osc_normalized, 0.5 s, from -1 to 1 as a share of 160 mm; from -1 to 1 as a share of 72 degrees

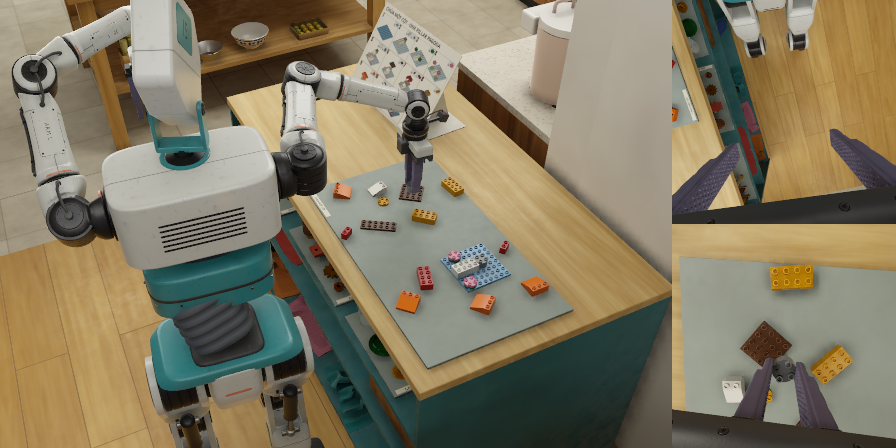R 289 -602 873, 1 0 -100, -100 -2 -1, 30. L 440 -6 1171, 0 0 -100, 0 100 0, 128. Base. Camera -1179 69 2165, 71 -22 -67, -32 -95 -3

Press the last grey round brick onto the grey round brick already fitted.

[-0.724, -0.162, 0.012, -0.001, 0.002, -0.087, 1.00, 0.000, 0.000, 0.000, 0.000, 0.000, 0.000, -1.00, 0.000, 0.000, 0.000]
